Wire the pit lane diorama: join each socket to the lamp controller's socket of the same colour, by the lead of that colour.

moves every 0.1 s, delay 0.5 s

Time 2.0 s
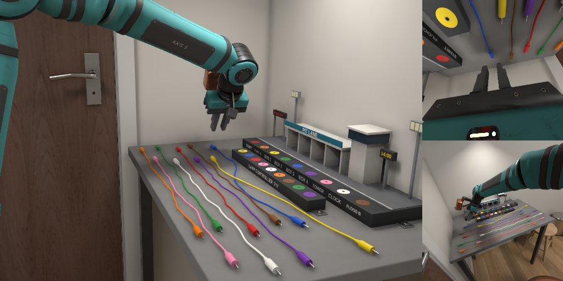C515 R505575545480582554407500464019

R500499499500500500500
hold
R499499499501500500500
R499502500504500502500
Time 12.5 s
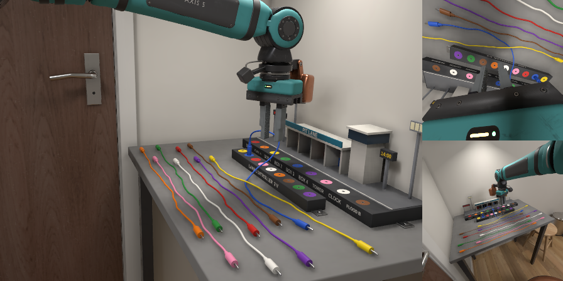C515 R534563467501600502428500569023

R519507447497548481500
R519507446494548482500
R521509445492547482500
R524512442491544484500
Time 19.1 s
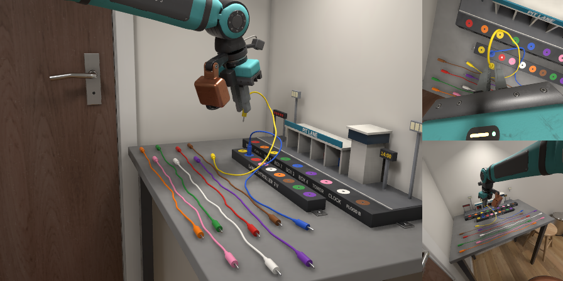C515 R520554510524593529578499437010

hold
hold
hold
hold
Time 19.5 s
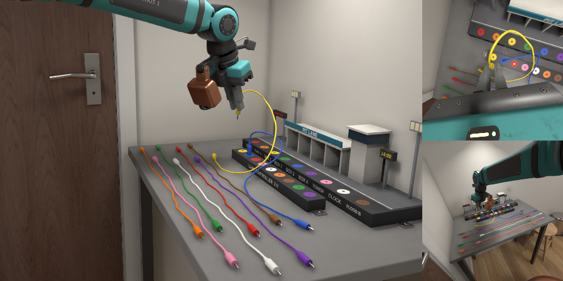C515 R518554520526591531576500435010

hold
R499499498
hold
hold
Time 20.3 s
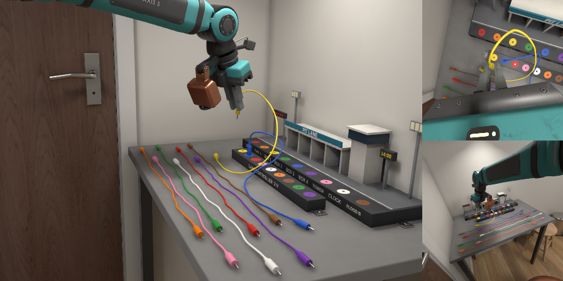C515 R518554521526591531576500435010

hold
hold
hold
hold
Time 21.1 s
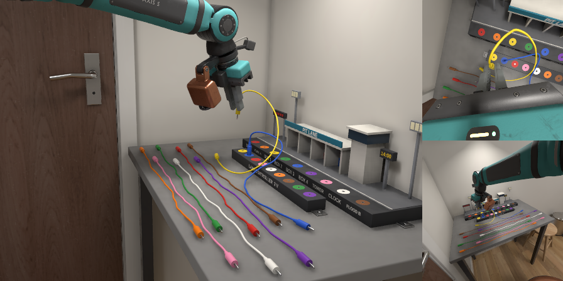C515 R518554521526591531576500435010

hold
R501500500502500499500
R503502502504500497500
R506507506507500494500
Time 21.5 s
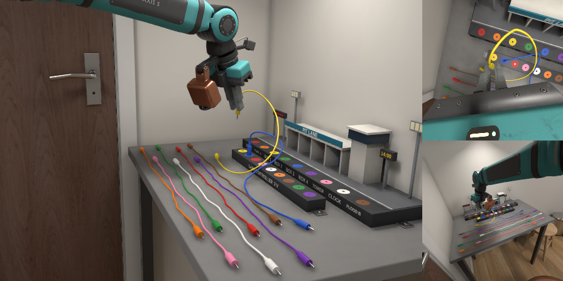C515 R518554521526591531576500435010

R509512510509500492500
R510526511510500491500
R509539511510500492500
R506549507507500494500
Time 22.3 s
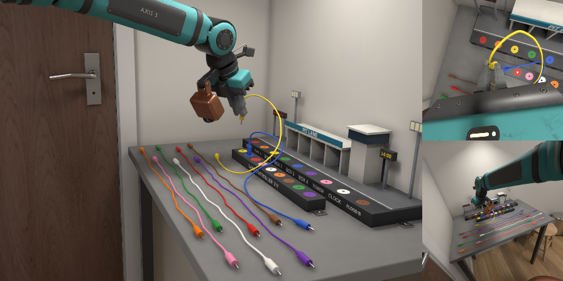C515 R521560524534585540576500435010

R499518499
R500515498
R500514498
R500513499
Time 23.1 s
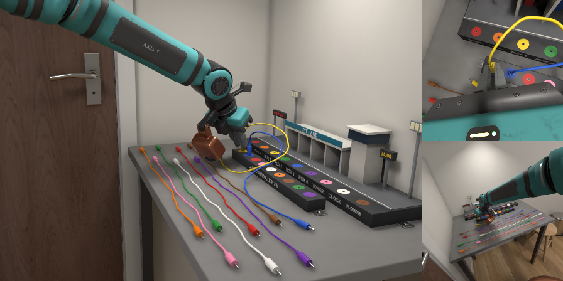C515 R522581526538581545576500435010

hold
hold
hold
hold
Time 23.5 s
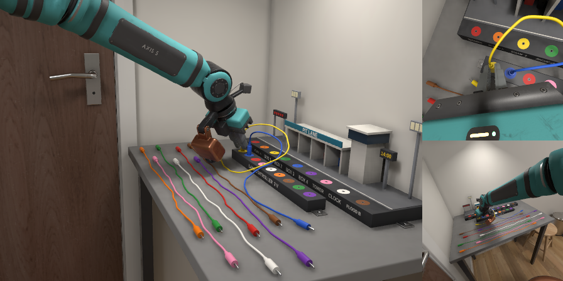C515 R522582526539580545576500435010

hold
hold
R499499499500500500500
hold
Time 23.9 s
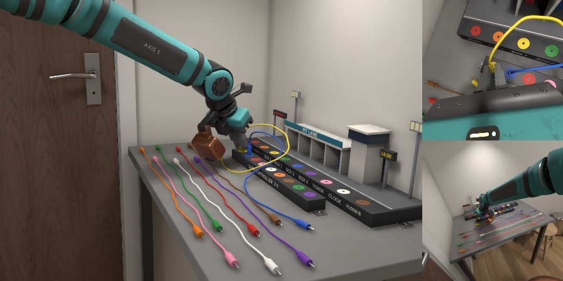C515 R522582526537581544576500435010

hold
hold
R499499499500500500510
R500499499500500500509
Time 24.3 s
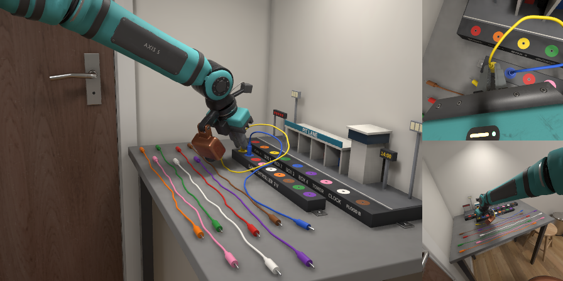C515 R522582526537581544576500435010

R500498499
hold
R499497499
R497494497
R495489494499500500500
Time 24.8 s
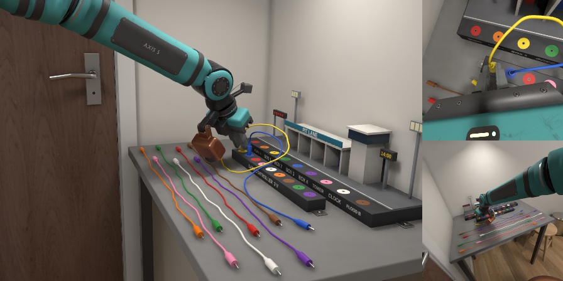C515 R522582526537581544576500435021

R490478487
R485466481
R479453475
R475446469499499501500
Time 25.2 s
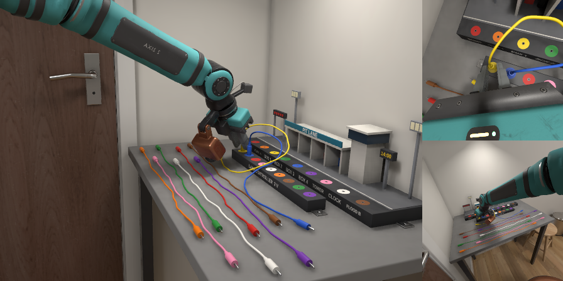C515 R522581526537581544576500435019

R476446459496495504500
R481453449491490507500
R491469440484483511500
R500487433478478514500
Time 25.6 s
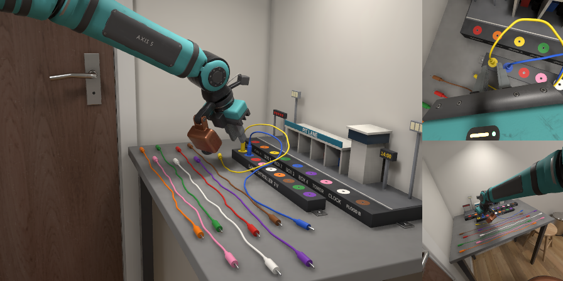C515 R519574522537582544576500435019

R508501430473474515500
R513509429470472514500
R514512428469472512500
R515513428467472509500
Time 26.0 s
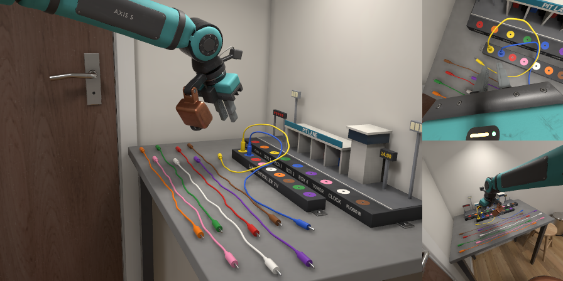C515 R512558508531586541580500440019

R515514429466472507500
R516514430466472504500
R517517431466472501500
R517519432466472498500
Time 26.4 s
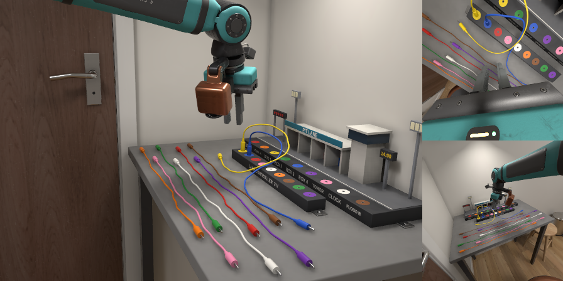C515 R514558486508598520594499466019

R518523433467473496500
R518527436469476494500
R518530442475482494500
R516530450482488495500
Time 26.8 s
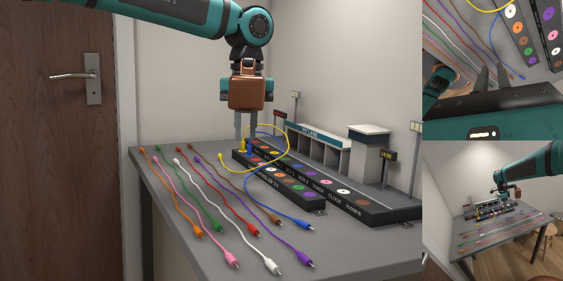C515 R519563463500599484600499497019

R512525463489494497500
R508519474494497498500
R504511486
hold
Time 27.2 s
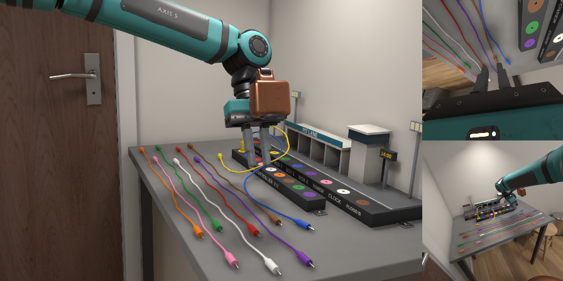C515 R525571442513587453597499526019

R500501498
R500500499
hold
hold
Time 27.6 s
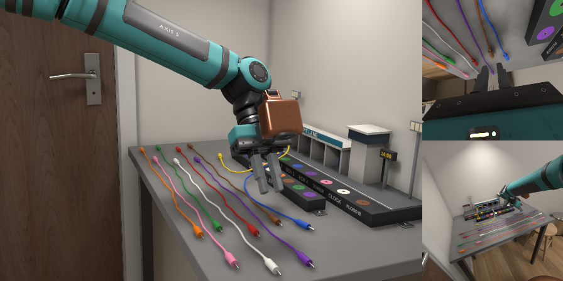C515 R529578430520580444594500533019

hold
hold
R499499501
hold
hold
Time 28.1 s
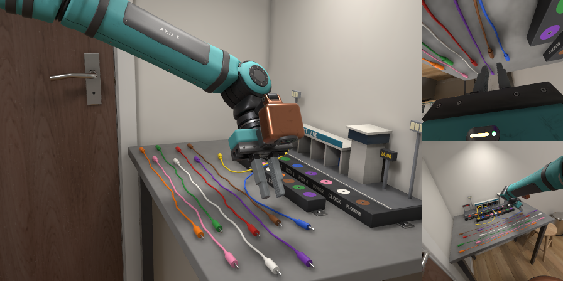C515 R529579429520580443594500533019

hold
R500502499496500499500
R501507497491500497500
R502516494483501494500
R502523493478501492500
R501524494479500492500
R500520498484500494500
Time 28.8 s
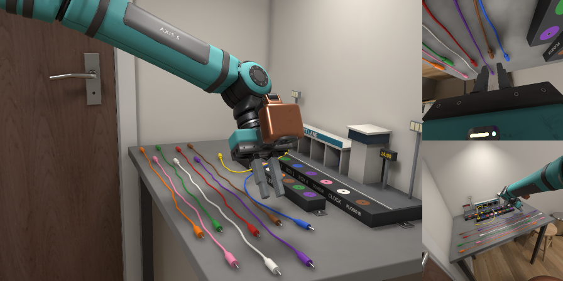C515 R529580429520580443594500533019

R499511499
R499505499496500499481
hold
hold
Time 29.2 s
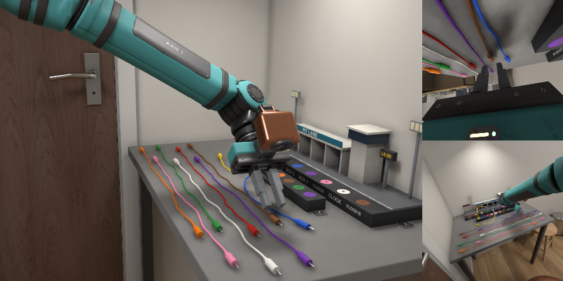C515 R530585428524567430595500533019

hold
hold
hold
R499498500
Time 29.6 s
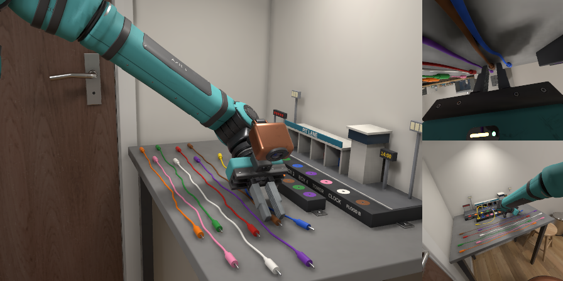C515 R530589427527558423594500533011

R499493501
R499485502501500500500
R498471503506501502500
R497459504514503504500
R497450505526509507500
R497447507537515509500
R500448512544521509500
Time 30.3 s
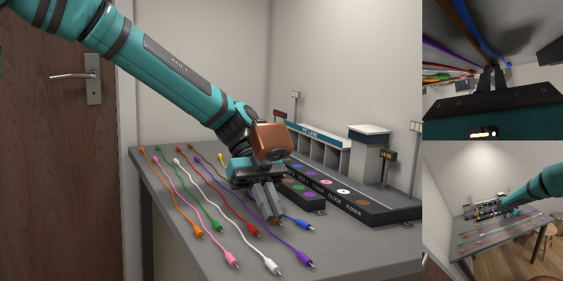C515 R530589427527558423594500533010

R502450519547523507500
R506455527548525504500
R510462535549525501500
R515471542549526497500
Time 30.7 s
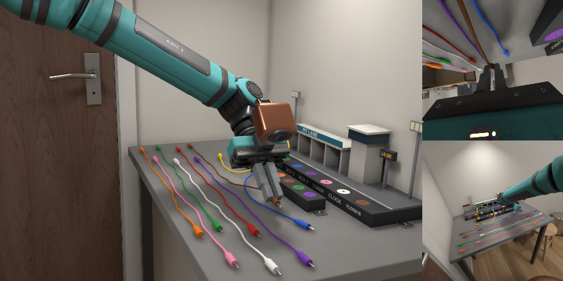C515 R529578429522568430596500529010

R519480547548525494500
R522488549541523492500
R522494548533520492500
R518498540522513494500
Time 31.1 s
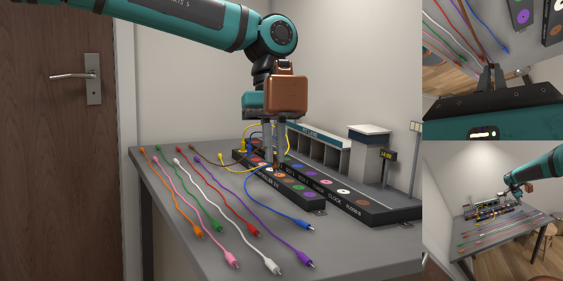C515 R530562434502595470600499505010

R513499530512507496500
R507500518505503498500
hold
hold
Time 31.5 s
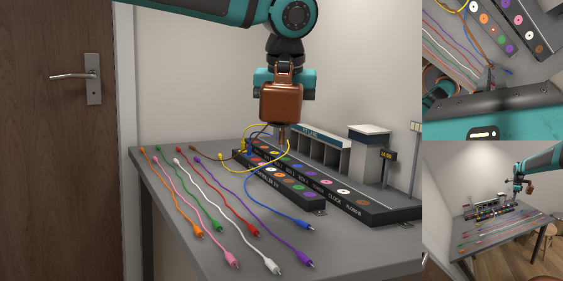C515 R535555448506598521597500476010

hold
hold
hold
R499501502502500500500
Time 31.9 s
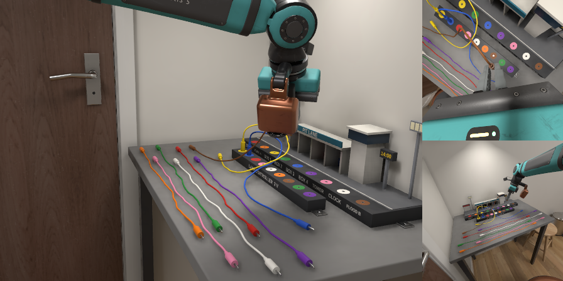C515 R541554459514591538594500465010

R500503504504500499500
R502508509508500497500
R504513514511500496500
R505527515513500495500
R504540514512500495500
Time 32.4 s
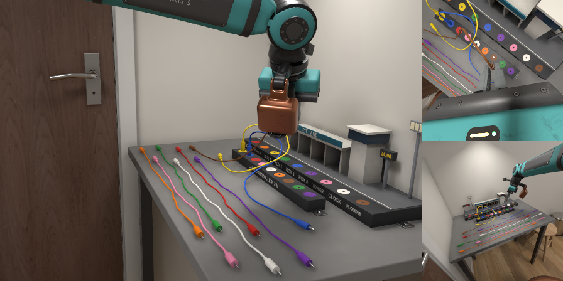C515 R541554460514591538594500465010

R502550509
R500551505
R499543501
R499533500
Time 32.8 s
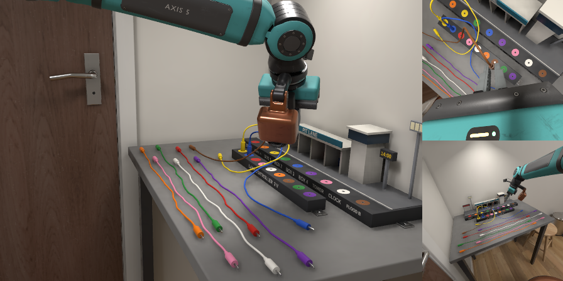C515 R542557463517587546594500465010

R499524500
R499518500
R499516500
R499514500
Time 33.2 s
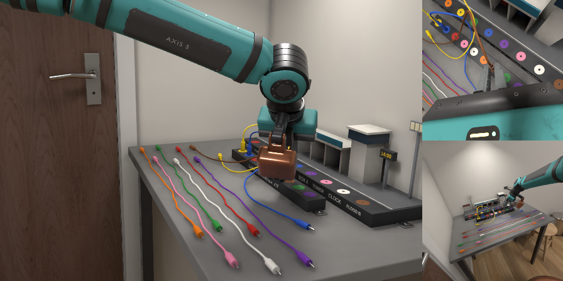C515 R543573466520582554594500465010

R499511500
R499509500
R499504500
R499499500
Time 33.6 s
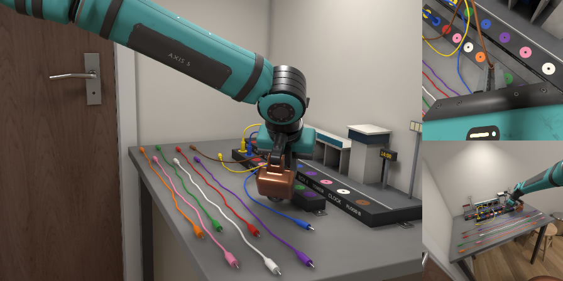C515 R543581466520582554594500465010

R499498500
hold
hold
R499498500500500500510
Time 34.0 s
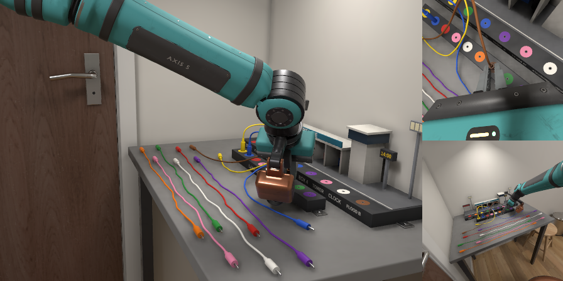C515 R543582466521581555594500465010

hold
hold
hold
hold
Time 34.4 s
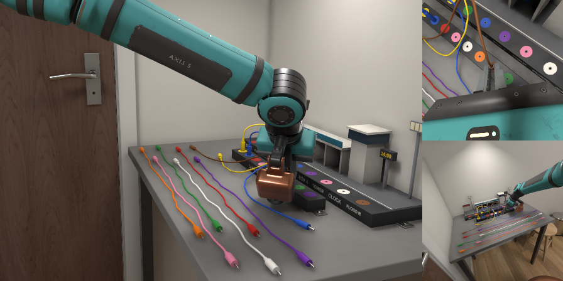C515 R543582466520582554594500465010

hold
R499498499
R498494497
R496488493
R493477485
R491465477
R488453469499500500500
R486446463497499501500
